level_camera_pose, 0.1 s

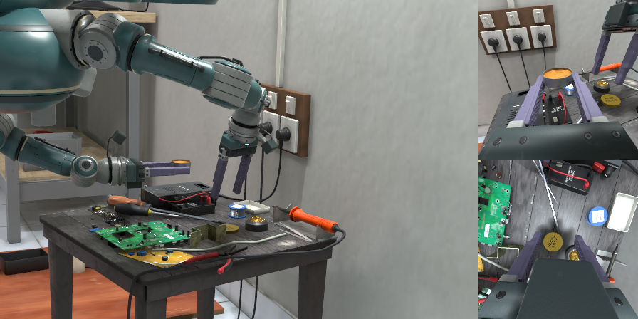R -15 416 1660, -21 95 21, 71 0 70, 58. L -125 386 1745, 94 1 34, 34 0 -94, 46. Camera 504, 1 20 98, 100 -3 0
R496604665479595521571500570058 L469596686594501534534500406046

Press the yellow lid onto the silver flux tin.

R500609659478596518563500577058 L469596686594501534534500406036
